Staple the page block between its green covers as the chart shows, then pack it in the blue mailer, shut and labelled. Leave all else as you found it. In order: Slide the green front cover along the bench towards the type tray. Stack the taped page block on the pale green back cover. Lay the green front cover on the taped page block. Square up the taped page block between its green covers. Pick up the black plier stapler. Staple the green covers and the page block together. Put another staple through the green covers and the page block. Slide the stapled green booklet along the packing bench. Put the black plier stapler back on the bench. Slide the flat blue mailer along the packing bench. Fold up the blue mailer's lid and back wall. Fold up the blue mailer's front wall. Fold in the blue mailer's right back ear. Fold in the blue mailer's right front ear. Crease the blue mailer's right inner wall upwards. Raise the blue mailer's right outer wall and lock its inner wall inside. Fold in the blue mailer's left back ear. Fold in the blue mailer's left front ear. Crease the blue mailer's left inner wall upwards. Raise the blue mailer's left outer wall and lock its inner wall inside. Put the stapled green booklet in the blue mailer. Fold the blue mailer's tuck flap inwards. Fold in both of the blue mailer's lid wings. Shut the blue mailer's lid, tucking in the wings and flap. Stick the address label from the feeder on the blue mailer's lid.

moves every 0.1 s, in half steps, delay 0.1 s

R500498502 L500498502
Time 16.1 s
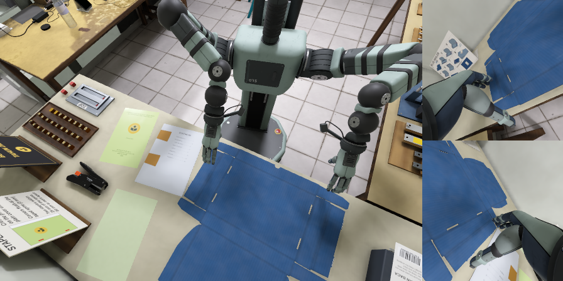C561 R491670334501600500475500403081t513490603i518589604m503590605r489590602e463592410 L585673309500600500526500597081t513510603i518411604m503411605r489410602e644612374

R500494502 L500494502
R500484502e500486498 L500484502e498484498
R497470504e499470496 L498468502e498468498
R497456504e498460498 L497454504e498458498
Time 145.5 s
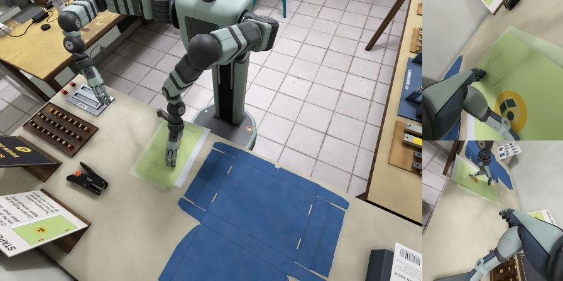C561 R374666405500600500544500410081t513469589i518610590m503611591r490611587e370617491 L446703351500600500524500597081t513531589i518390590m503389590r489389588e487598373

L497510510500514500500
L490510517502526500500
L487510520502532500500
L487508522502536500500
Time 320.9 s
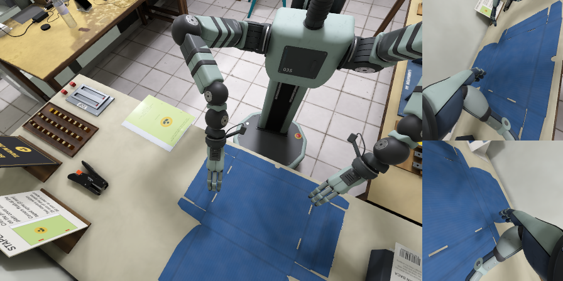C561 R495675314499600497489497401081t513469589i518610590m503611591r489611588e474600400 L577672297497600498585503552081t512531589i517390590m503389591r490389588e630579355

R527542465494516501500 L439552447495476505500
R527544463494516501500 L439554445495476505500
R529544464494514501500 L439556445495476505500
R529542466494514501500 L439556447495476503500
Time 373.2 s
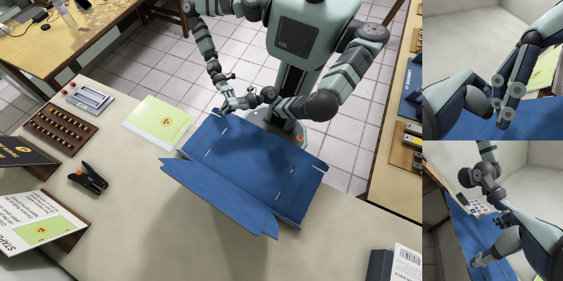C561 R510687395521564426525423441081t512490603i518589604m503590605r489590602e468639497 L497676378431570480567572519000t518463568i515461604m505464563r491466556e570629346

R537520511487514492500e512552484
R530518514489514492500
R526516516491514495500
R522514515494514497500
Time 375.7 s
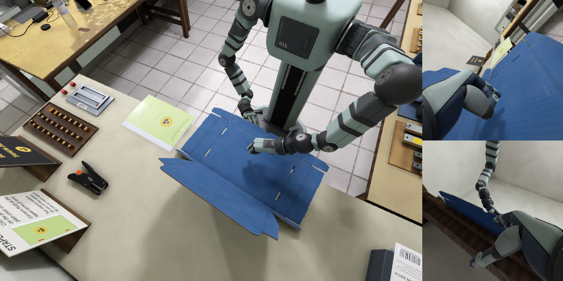C561 R536719381513524404503403476081t512490603i518589604m503590605r489590602e506690475 L528692341467594507592534479000t518463568i515461604m505464563r491466556e599597336

L501530504
L499526504
hold
R502498502
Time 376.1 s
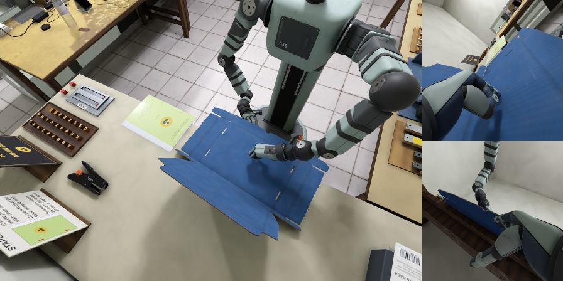C561 R535719381512524404503403476081t512490603i518589604m503590605r489590602e506690475 L530699340468595508592533478000t518463568i515461604m505464563r491466556e598603335

hold
hold
hold
L500500502
R498500502 L498500502
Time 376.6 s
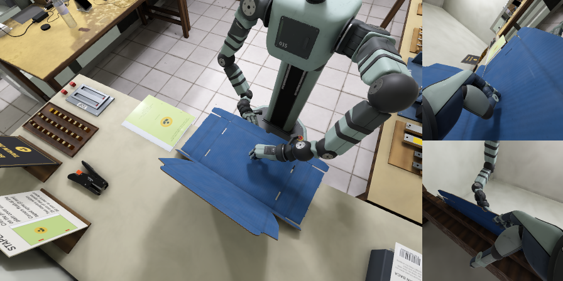C561 R536718381512524404503403476081t512490603i518589604m503590605r489590602e506690475 L529699340468594508592533478000t518463568i515461604m505464563r491466556e598603335

R496500501
hold
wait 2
L500500502
L500506502
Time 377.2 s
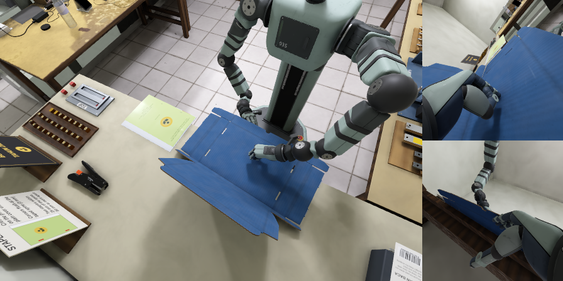C561 R535719381512524404503403476081t512490603i518589604m503590605r489590602e506690475 L529699340468594508592533478000t518463568i515461604m505464563r491466556e598603335

L500510502
L502512500
L502516500
L502518500
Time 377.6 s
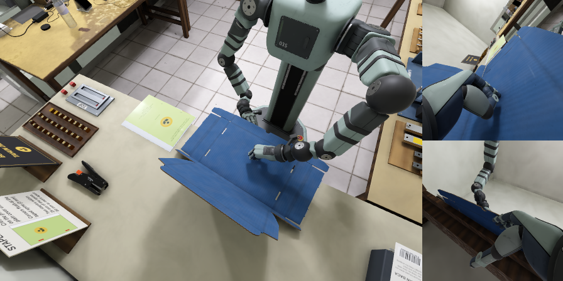C561 R535718381512524404503403476081t512490603i518589604m503590605r489590602e506690475 L529699340467594508591534478000t518463568i515461604m505464563r491466556e597604334

hold
hold
L504518501i500497501
L504524501
L504528501i499497501
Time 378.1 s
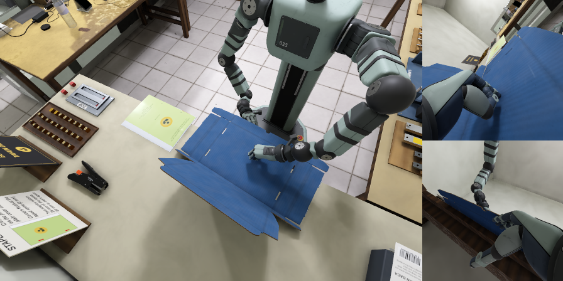C561 R535719381512524404503403476081t512490603i518589604m503590605r489590602e506690475 L529699340467594508591534478000t518463568i515462604m505464563r491466556e597604334

L504532501
L504534501
Li499496501
hold
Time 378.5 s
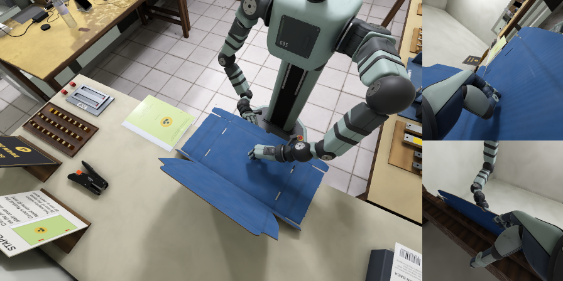C561 R535718381512524404503403476081t512490603i518589604m503590605r489590602e506690475 L529700340466594508591535478000t518463568i515462604m505464563r491466556e597605334

hold
R505486505 Li499494502
R511472510500502500500 L504536501i499493502
R507464507
R500462500500500500500 Li499493502
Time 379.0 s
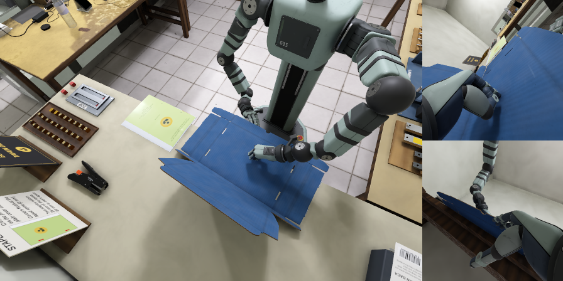C561 R537715383512524404503403476081t512490603i518589604m503590605r489588603e502688477 L529700340466594508591535478000t518463568i515462604m505464563r491466556e597605334

R489460492504492501500r501505499 Li499492502
R482460487506486503500r501508498
R482466487510486503500r500511497
R482472487516488504500m500503499r499512496 Li499494502
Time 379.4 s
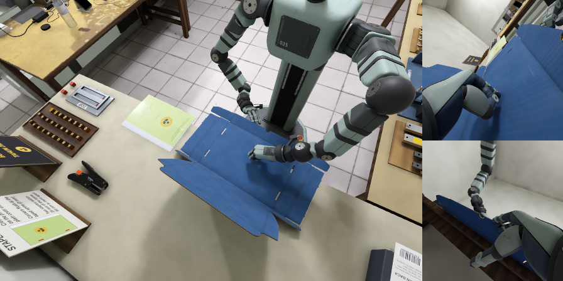C561 R536708382516527405505404474081t512490603i518589604m504587606r490582604e495684477 L528700340466594508591535478000t518463568i515462604m505464563r491466556e597605334

R482476487518490504500m500503499r499514496e451460507
R482478485520492505500m499503499r498515495e456460508 Li499494502
R480482483520492505500r497517495 Li499492502
R475486478519490507500m500501500r497518494
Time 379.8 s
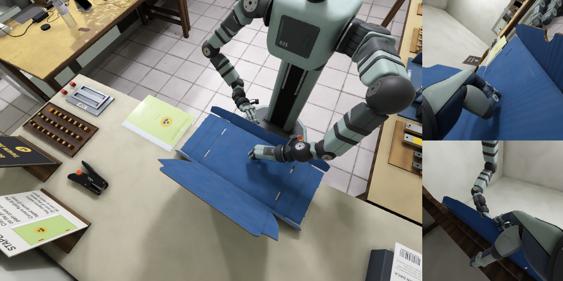C561 R533704382522539410509408462081t512490603i518589604m504590605r492582604e485676479 L528699340466594508591535478000t518463568i515461604m505464563r491466556e597605334

R473490476521490507500m500499501r496518494 Li499493501
R473490476523490507500r496517494 L505536505i499492502
R475492478525492508500r495516494 L505538505
R475492478529492510500m500499500r495515494
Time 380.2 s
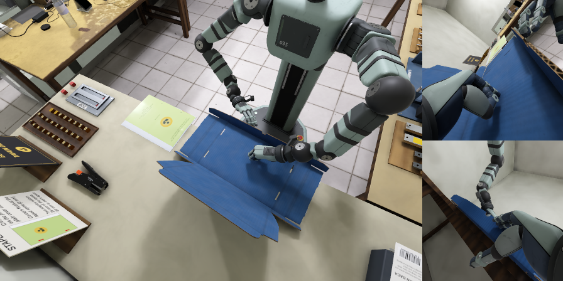C561 R529702379526553419517415450081t512490603i518589604m503591605r493589602e477668478 L528700340465594508591535478000t518463568i514459605m505464563r491466556e597606334

R473492480531492510500
R470494482531492510500r494509496
R472498482531494510500r493505498 Li499494501
R472502482529494510500
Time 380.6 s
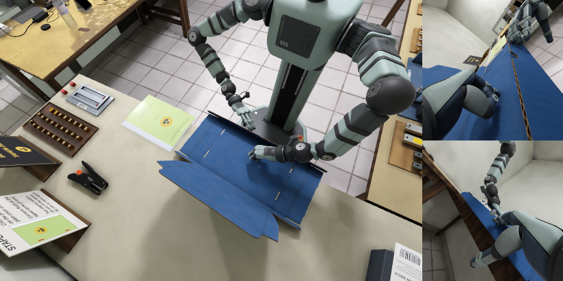C561 R526701377526569433527428436081t512489603i518589604m504590605r493599598e470657476 L529700340465593508591536478000t518463568i514458605m505464563r491466556e597606334

R473504480527494510500r492502500 Li499493501
R472506482525496510500r492499501
R478508485517500506500r492497502
Rr494493503
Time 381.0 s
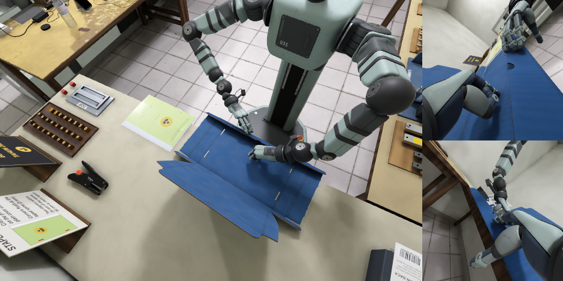C561 R522701375524582448536443427081t512489603i518589604m506590605r489602597e466649472 L529700340465593508591536478000t518463568i514458605m505464563r491466556e597606334

Rr495491504 Li499493501
Rr497489504 Li499493501
Rm496500501r500489504
Rm495500501r502488505 Li499492501
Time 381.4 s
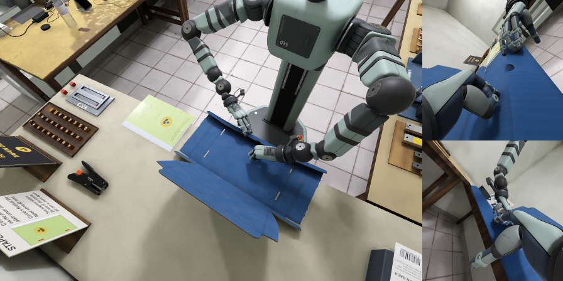C561 R522700374523583449537444426081t512489603i518589604m508589605r482598599e466648472 L529700340465593508591536478000t518463568i514458605m505464563r491466556e597606334

Rm494501501r503487505
Rr504485505
Rm493502501r505485505
Rm492502500r506484504
Rr506483504
R488520496512504502500m492501500r506482504e501504496
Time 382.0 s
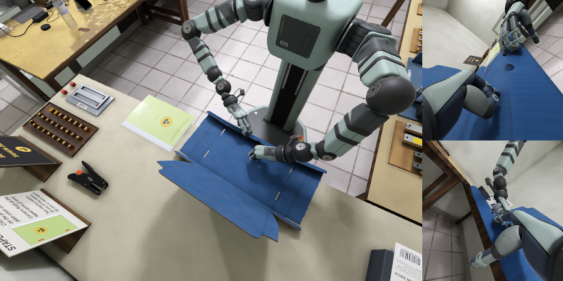C561 R521700374523582449537443426081t512490603i518589604m507590605r483594601e466648472 L529700340465593508591536478000t518463568i514458605m505464563r491466556e597606334

R487522494516504504500m491501500r507482504
R487524494516504504500r507482504
Rr508481504 Li499492501
Rm490500501r508480504 L501538504
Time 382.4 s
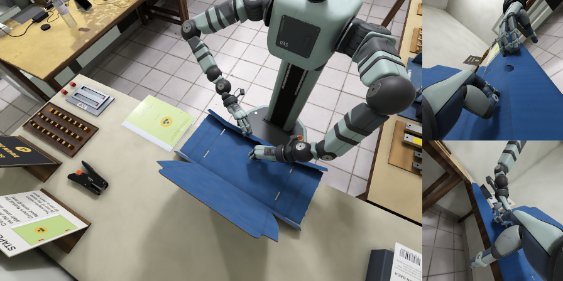C561 R521699374522585451538447425081t512490603i518589604m507590605r484594601e465648471 L529700340465593507591536478000t518463568i514457605m505464563r491466556e597606334

Rr508479504
Rm489500501r508479504
Rr509478503
Rm488501500r509478503
Rr509477503
R488528498m487501500r509477503
Rr509477503
Rr510476503
R488532496m486499501
R487536494r510475503
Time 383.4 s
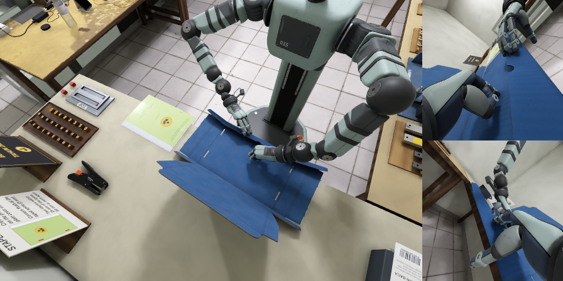C561 R521699373522584451538446425081t512490603i518589604m506591605r487592601e465648471 L529700340465593508591536478000t518463568i514457605m505464563r491466556e598606334

R487538494m485498501
hold
Rr510474503 L501540504
Rm484498501
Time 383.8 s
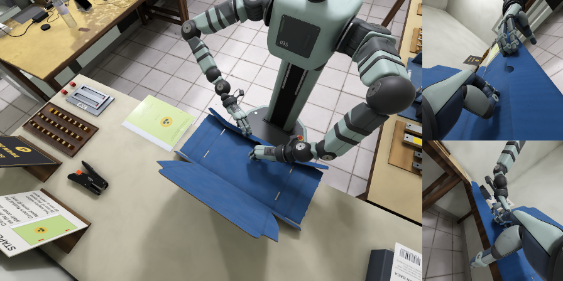C561 R521699373523584450538445426081t512490603i518589604m506591605r488592602e465648471 L529700340465593507591536478000t518463568i514457605m505464563r491466556e597606334

Rm484497501
R488536498514506502500r509474502
R499532506503508496500m483496501
R512528518489510490500
R522522527482512485500m486493501r508474502
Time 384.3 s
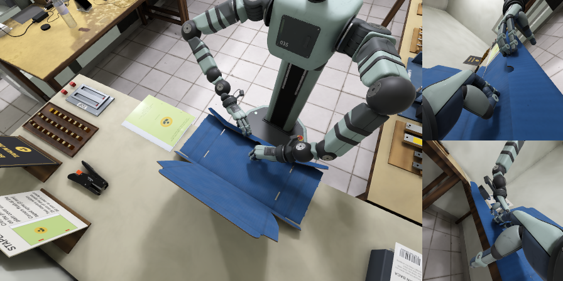C561 R521699372523582447536442427081t512490603i518589604m502593605r490590602e466649471 L529700340465593508591536478000t518463568i514457605m505464563r491466556e598606334

R526516530478510485500m498495500r506480502
R523506521472512486500m506497500r501492501
R524506516470512486500m508497500r497516499 Li499491501
R524506514467512487500m506499500r495520498
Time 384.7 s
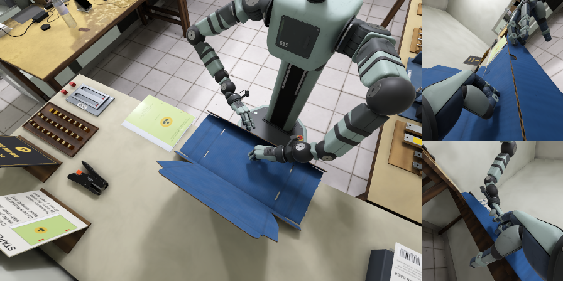C561 R527700378526567430525426438081t512490603i518589604m496590605r496567605e471659477 L529700340465593508591536478000t518463568i514458605m505464563r491466556e598606334

R522504513467512487500m505500500r494518498e543558510
R520492513471512490500m502501500r497509498
R517478510477512493500r498505499
R509480505486508496500
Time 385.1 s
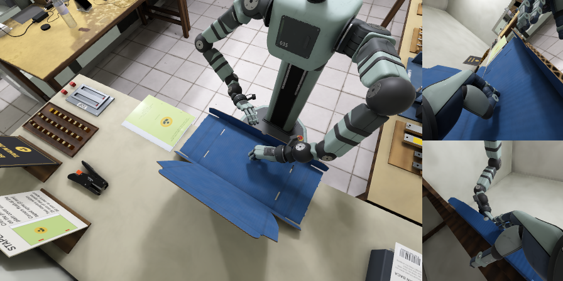C561 R532698381524544413512410458081t512490603i518589604m503589605r491588603e480671479 L529700340465593508591536478000t518463568i514458605m505464563r491466556e598606334

R502492502
Li499490502
hold
hold
hold
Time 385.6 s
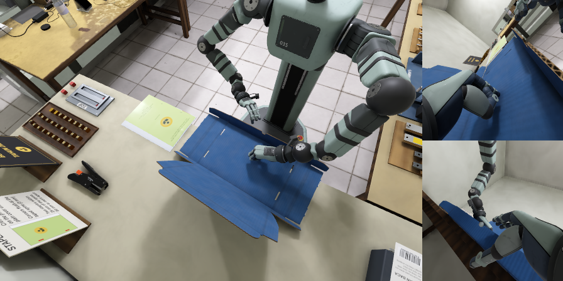C561 R533696382522540411510409461081t512490603i518589604m503590605r490590602e481672480 L529700340465593508591536478000t518463568i514458605m505464563r491466556e598606334

R496504497
R495504495
R497504495
hold
hold
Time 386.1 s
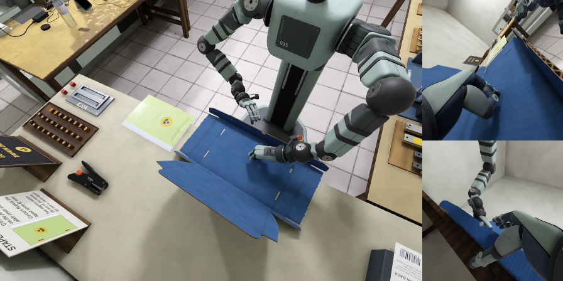C561 R533696381522541411510409461081t512490603i518589604m503590605r490590602e481672479 L529700340465593508591536478000t518463568i514458605m505464563r491466556e598606334

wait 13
Li499490502
hold
hold
hold
hold
hold
Li499489502
R490490501
R473458506508502501500
R458430514516502502500
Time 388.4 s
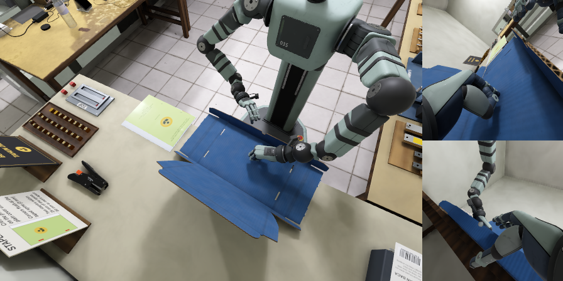C561 R532694381522541412510409460081t512490603i518589604m503590605r490590602e480671480 L529700340465593508591536478000t518463568i514457605m505464563r491466556e598606334

R451418517520502505500
R448424511522504505500
R438446493527508506500e471426534
R432466480534510505500
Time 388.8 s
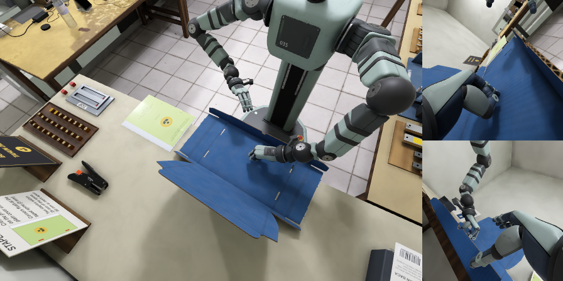C561 R520677384516558420512418444081t512490603i518589604m503590605r490590602e469651489 L529700340465593508591536478000t518463568i514457605m505464563r491466556e598606334

R429476474534510505500
R425476473534510505500
R425476473535510507500
R422480469533512507500 L501538504i499490502
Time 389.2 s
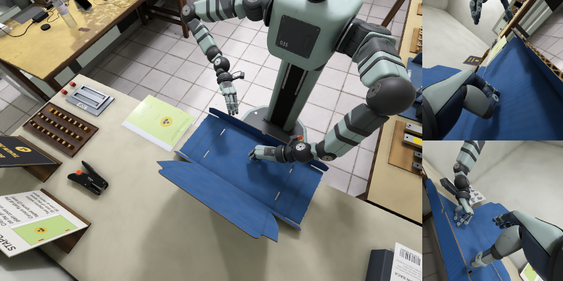C561 R507673380510575434510433426081t512490603i518589604m503590605r490590602e466641490 L529700340465593508591536478000t518463568i514457605m505464563r491466556e598606334

R417498458530516502500
R413516447529516498500
R411522441527516498500e489486438
R411522441526516500500e491490434
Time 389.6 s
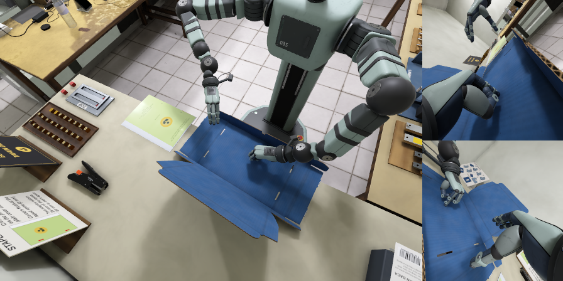C561 R489673371503587451502451413081t512490603i518589604m503590605r490590602e462631483 L529700340465593508591536478000t518463568i514457605m505464563r491466556e598606334

R413524441526516500500e494486426
R413522443526518500500e499486421
R413522443526518500500
R411522441524516499500
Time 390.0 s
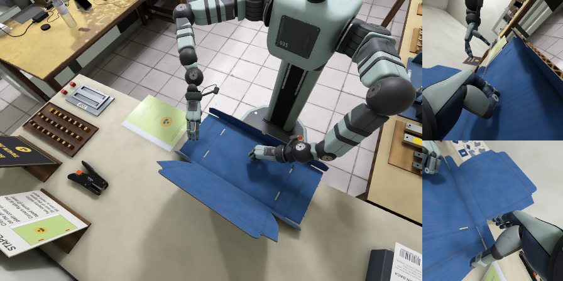C561 R468678357498596472489472405081t512490603i518589604m503590605r490590602e461628463 L529700340465593508591536478000t518463568i514457605m505464563r491466556e598606334

R411522441524516499500
R422528451522514499500
R455546473512510500500
R484564496
